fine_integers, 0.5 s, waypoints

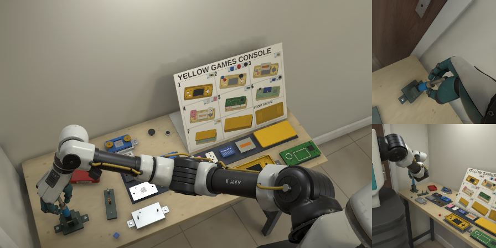R 564 -431 940, 0 0 -100, 81 59 -1, 19, tips 14 30 124, 24 63 125, 7 64 125, -10 43 56, -22 42 51. Base. Camera 361 111 1993, -16 -57 -80, -97 22 4
56374,-43058,93954,-14170,-28010,70,1863,1438,2978,12419,2422,6304,12546,670,6380,12481,-1002,4306,5567,-2203,4192,5125,0,0,0

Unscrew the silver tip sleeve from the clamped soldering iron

56343,-42781,93918,-25727,-17978,26,2679,1438,2540,12369,2425,6811,12504,668,6612,12480,-988,3915,6388,-2122,3904,5866,4,-18,10
